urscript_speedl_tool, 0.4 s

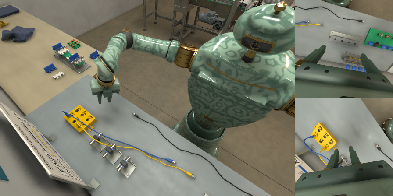R -208 527 396, -28 96 -3, 89 27 38, 31. L 279 417 -35, 0 100 0, 79 0 -61, 110. Base. Camera 1531, -1 79 61, 100 2 0

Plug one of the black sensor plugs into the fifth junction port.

speedl(in_tool([-0.077, 0.117, -0.036, 0.00, 0.50, -0.53]), a=5) # right
rq_move(182) # right
speedl(in_tool([0.000, 0.000, 0.000, 0.00, 0.00, 0.00]), a=5) # left
rq_move(0) # left
set_base([0.000, 0.000, 0.000])
